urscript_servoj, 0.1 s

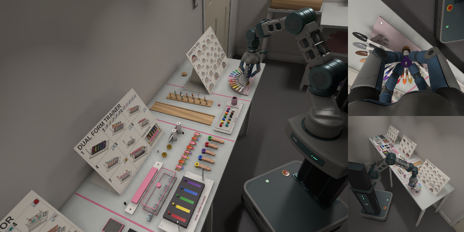R joints 127 -46 40 87 0 53 -117, 27 -574 868, 0 0 -100, 82 58 0, 21, tips 0 -19 157, 21 0 157, 0 21 157, -20 0 157. Torso joints 581. Base. Camera 851 454 1721, -20 -71 -68, -93 36 -10
servoj([2.2217, -0.8004, 0.6924, 1.5200, -0.0051, 0.9248, -2.0352])
rq_move(222)
set_thumb([0.000, -0.019, 0.157])
set_index([0.021, 0.000, 0.157])
set_middle([0.000, 0.021, 0.157])
set_ring([-0.020, 0.000, 0.157])
set_torso([0.581])
set_base([0.000, 0.000, 0.0000])

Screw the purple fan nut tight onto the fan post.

servoj([2.1867, -0.7574, 0.6780, 1.5429, -0.0026, 0.9160, -1.7573])
rq_move(245)
set_thumb([0.000, -0.015, 0.155])
set_index([0.014, 0.000, 0.153])
set_middle([0.000, 0.013, 0.154])
set_ring([-0.011, 0.000, 0.154])
set_base([0.000, 0.000, 0.0001])
